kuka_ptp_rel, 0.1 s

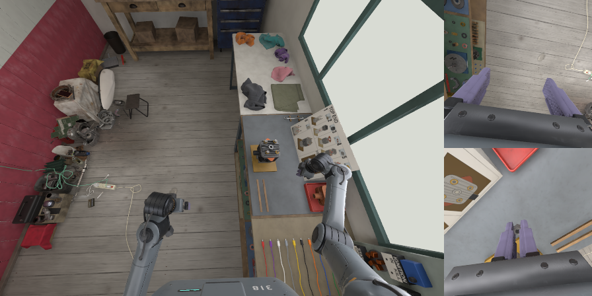R joints 9 18 26 68 -62 -77 -29, 423 -467 148, 0 -1 -100, -88 48 -1, 12. L joints -29 7 -11 135 2 -105 12, 251 200 288, 0 0 -100, 0 100 0, 94. Torso joints 778. Base. Head -2 66. Camera 219 -2 1008, 40 -1 -92, -3 -100 0

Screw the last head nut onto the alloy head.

R: PTP_REL {A1 3.07, A2 -4.02, A3 6.64, A4 1.51, A5 -5.56, A6 -7.23, A7 -10.30}
R: GRIP(0.0)
